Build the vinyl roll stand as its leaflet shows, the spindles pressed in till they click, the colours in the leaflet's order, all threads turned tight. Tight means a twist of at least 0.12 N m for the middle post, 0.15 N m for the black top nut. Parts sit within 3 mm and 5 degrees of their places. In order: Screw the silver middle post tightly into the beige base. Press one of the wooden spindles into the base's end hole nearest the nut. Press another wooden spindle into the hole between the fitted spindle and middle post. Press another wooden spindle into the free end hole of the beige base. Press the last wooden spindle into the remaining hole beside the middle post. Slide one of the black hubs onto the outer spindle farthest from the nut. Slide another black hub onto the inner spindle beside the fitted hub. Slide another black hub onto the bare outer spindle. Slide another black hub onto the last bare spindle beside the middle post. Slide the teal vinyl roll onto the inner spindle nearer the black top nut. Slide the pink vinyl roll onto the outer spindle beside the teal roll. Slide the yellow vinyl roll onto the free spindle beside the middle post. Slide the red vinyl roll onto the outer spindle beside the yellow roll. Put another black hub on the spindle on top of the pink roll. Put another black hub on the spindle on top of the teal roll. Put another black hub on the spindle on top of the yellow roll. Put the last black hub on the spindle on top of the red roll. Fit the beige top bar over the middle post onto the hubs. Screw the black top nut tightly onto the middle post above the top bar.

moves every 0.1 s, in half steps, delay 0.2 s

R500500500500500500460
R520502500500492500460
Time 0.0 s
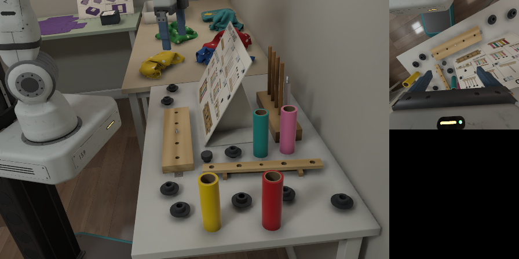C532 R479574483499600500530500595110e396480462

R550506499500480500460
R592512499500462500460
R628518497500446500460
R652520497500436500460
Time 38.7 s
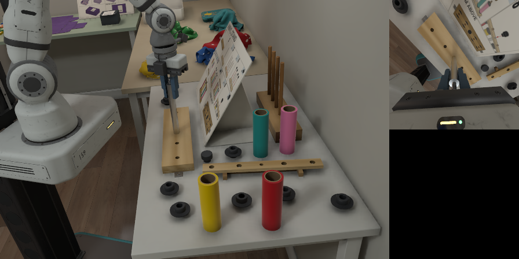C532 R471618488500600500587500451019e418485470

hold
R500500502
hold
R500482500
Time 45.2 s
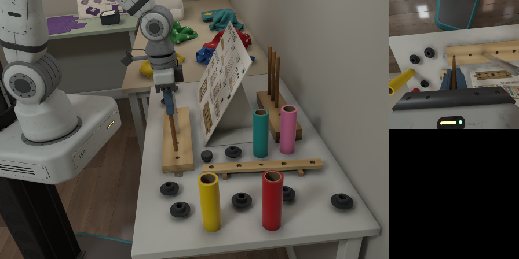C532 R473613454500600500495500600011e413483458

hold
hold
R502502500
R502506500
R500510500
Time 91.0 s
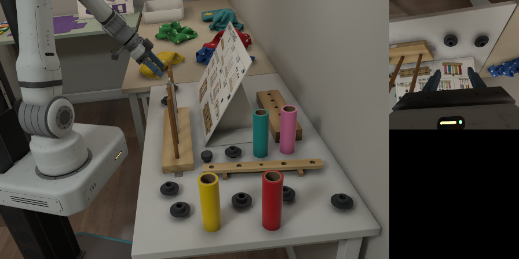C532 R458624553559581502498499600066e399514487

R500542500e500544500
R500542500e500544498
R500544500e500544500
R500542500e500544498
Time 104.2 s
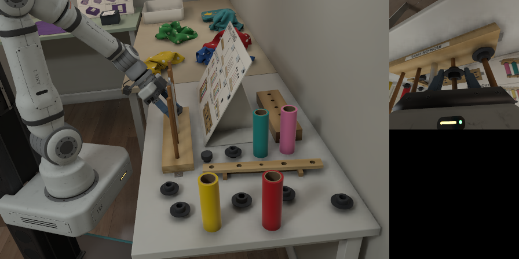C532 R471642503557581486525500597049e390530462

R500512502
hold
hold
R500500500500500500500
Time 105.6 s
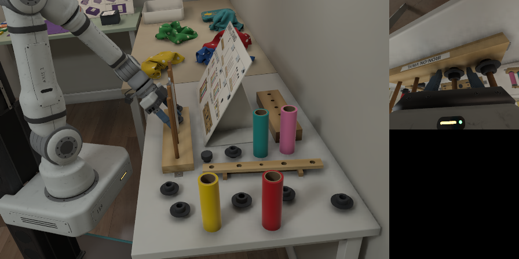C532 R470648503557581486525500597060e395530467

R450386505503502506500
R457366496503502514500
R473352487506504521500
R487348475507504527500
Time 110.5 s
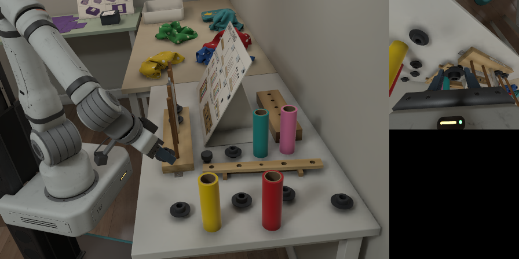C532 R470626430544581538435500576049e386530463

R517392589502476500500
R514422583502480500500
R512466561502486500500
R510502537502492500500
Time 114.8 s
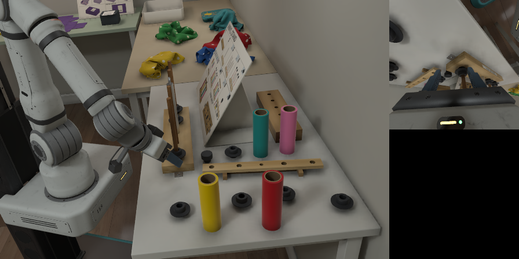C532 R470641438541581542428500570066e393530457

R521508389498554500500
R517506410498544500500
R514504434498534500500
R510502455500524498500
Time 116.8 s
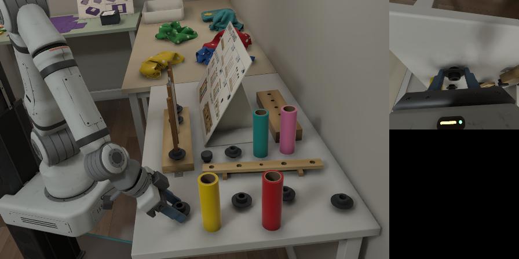C532 R477655406557581515476500597048e405533440

R497438510500488500495
R491420529498468500500
R483418548500448500500
R474412563500430500500
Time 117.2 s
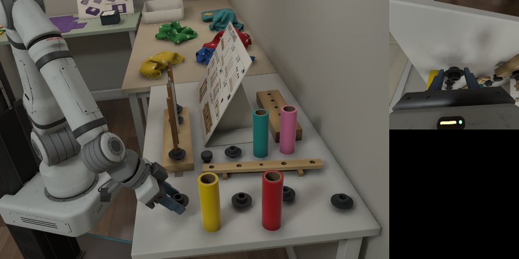C532 R476647407556581518470500596048e402532444

R469406569500420500500
R467404574500416500500
R467404574502414502500
R467404572502414502500
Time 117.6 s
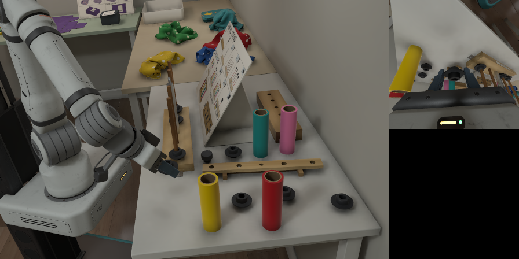C532 R471629420542581541429501571048e395530453

R467404570502414502500
R471408571502416500500
R477416573502414500500
R487428576502414500500
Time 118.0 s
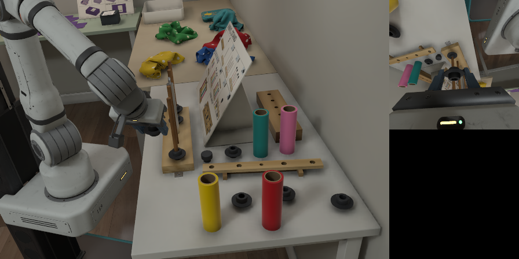C532 R464609433511581557402500520048e391530457

R500440580502414502500
R515454585502416502500
R525466588502416500500
R535478591504418500500
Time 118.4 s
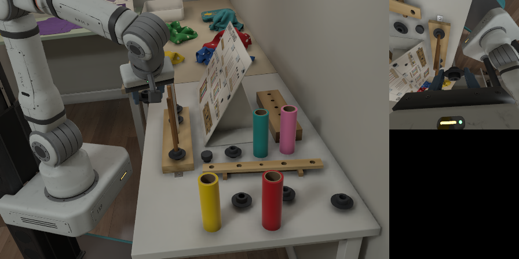C532 R462596449477581553408499461048e392530458

R541486588502422500500
R540496576502434502500
R532504561502448500500
R520518538502466500500
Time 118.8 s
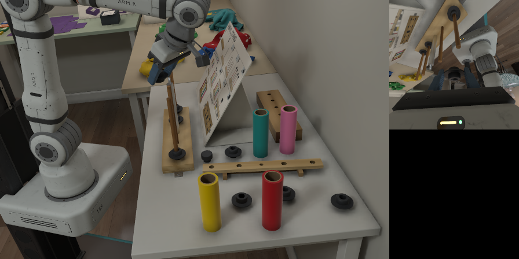C532 R469591466452581533443499418048e403531458

R510526519502482500500
R503526508500494500500
R502518502
hold
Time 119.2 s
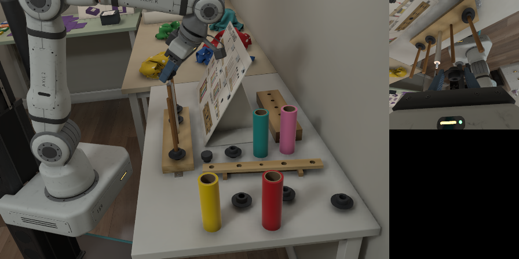C532 R472595473445581523462500408048e412533460

R500502498
hold
hold
R500500500
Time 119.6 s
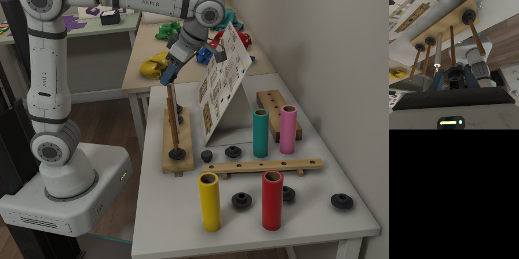C532 R472597473446581522462500408048e412533460

R500506500
R498518500502500500500
R498526500502500502500
R500528500
R502542500
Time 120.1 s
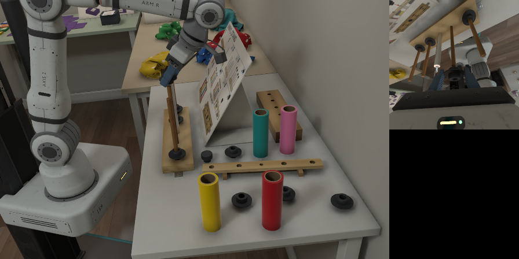C532 R472598473446581523462500408048e412533460

R500568500
R500592502
R500606502
R500610500
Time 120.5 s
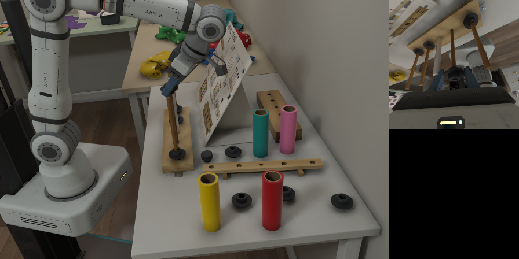C532 R472607473445580523462500408048e415534460

R500610500
R500606500502500500500
R500600500
R500584500
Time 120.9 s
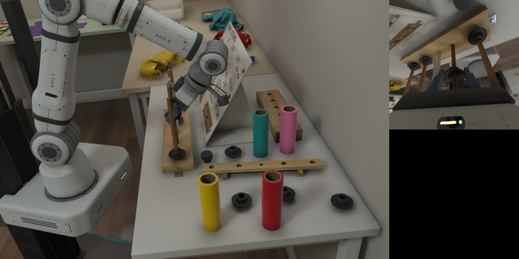C532 R472629474445580523461500408048e423536460

R500558502
R500530502
R500512500
hold
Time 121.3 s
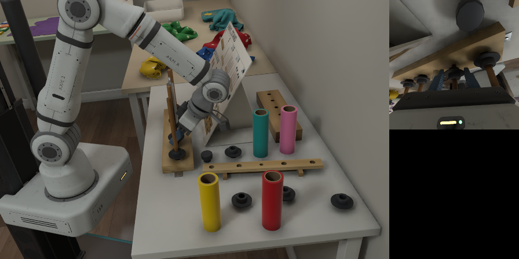C532 R472646474444580524462501408048e432540460

hold
R500500500500498500512
hold
hold
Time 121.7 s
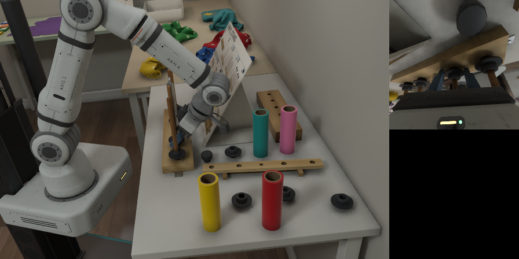C532 R472648474445580524462501408048e433541460

hold
R504494498
R527476489
R554450475498502498500
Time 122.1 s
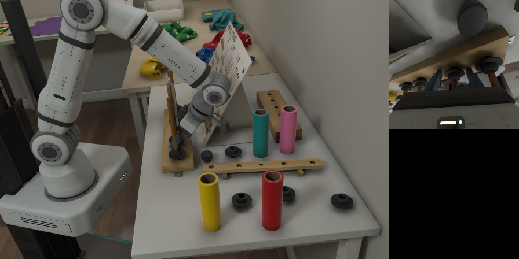C532 R472648474444580523462501407060e433541460

R578422458495508494500
R589400447493516491503
R597392444492520485500
R605396447490524483500
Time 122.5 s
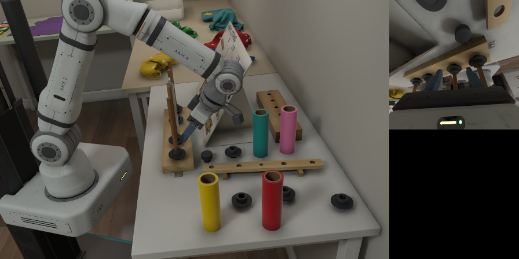C532 R483637468447582524459500409060e434541458

R623412464488526481500
R637436480486528481500
R635466501486524483500
R618488514488520485500
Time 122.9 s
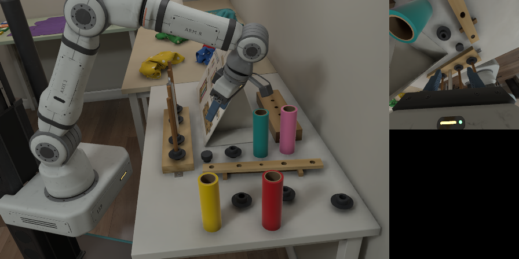C532 R506617459462589525445500417063e437543454

R586504520493514489500
R558508516495510492500
R533506511498506496500
R521504508
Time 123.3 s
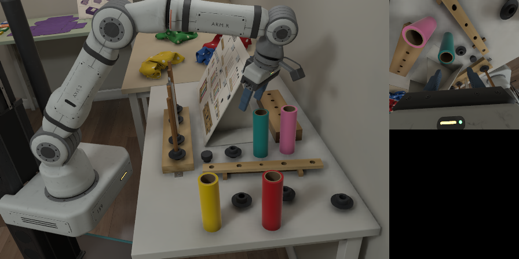C532 R527615462473593523435500424063e450551455

hold
R502502502
hold
hold
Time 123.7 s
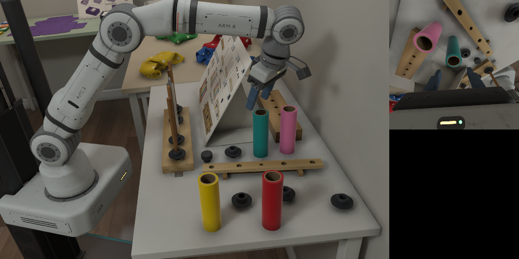C532 R531615463474594523433500426063e453554456

hold
R500534498500502500500
R502568496
R502578496
R502556498500500498478
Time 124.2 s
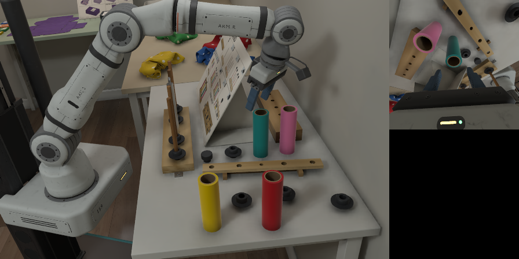C532 R531617463475594523433500426063e454554455

R500528500
R500510500
hold
hold
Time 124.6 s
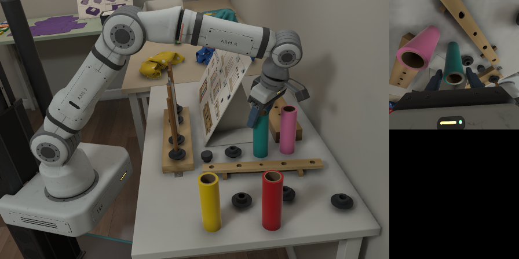C532 R531629462475594523433500426054e455555455

R500500500500500500496
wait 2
R498494500
R494468499500504500500
R486438497500510500500
R461416494500526500500
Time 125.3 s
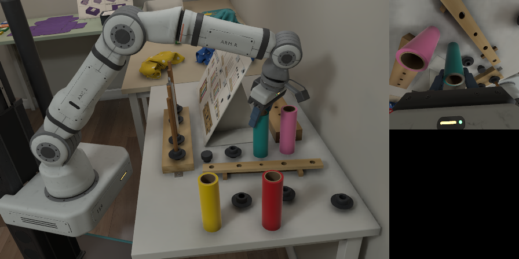C532 R531630462475594523433500426043e455555455

R435410488500544500500
R412400485500558500500
R402394482500566500500
R397392490500572500500
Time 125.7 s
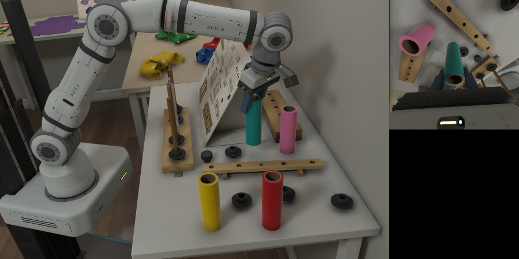C532 R525615461479594527421500439043e445547454

R394392503500574500500
R394394521500574500500
R395398537500574500500
R401404552500572500500
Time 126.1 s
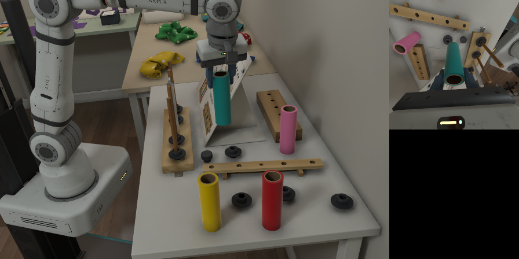C532 R504594459495594533401501483043e416534455

R408412563502568500500
R422428560502560502500
R437448551502548502500
R457488536500534502500
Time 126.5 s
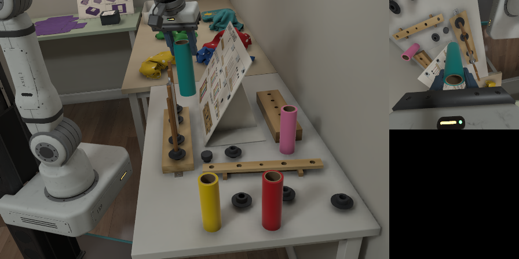C532 R484575468512594532406501533043e385530461

R472530525500522500500
R487574511
R496602504
R502618500
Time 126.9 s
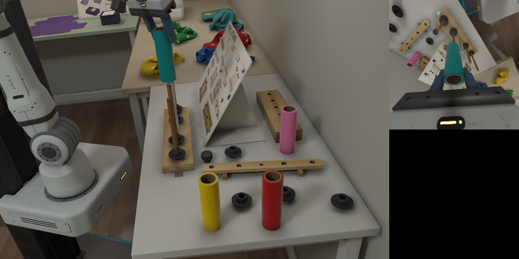C532 R474572476520594528418501557043e371531460

R502620500
R500614498
R500602498
R500578498
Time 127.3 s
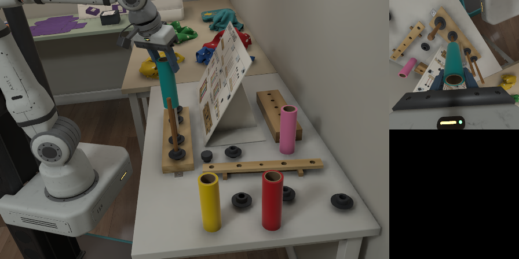C532 R474594476520594528418500558043e369532460

R500554500
R500532500
R500518500
hold
